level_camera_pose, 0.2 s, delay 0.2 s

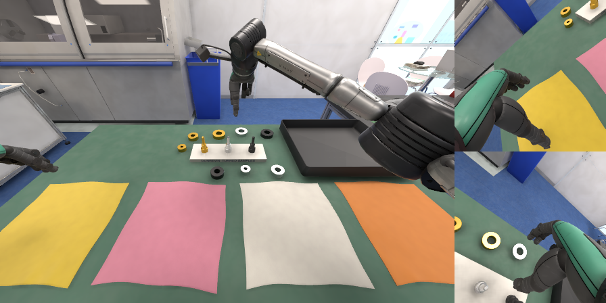R 29 229 503, 0 100 -1, 0 1 100, 75, tips 15 2 124, 24 92 126, 6 92 125, -10 40 66, -22 39 60. L -393 247 170, 0 100 0, 0 0 -100, 96, tips 15 12 123, 21 -106 124, 4 -106 125, -13 -107 122, -28 -104 102. Base. Head 0 28. Camera 396, 0 66 75, 100 0 0
R507557376500600499500501600075t500500500i500500500m500500500r500500500l500500500 L402562293500600500500500400096t500500500i500500500m500500500r500500500l500500500 B500500500 E500500

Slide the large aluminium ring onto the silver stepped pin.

R515569390500600500500500600075i500499500
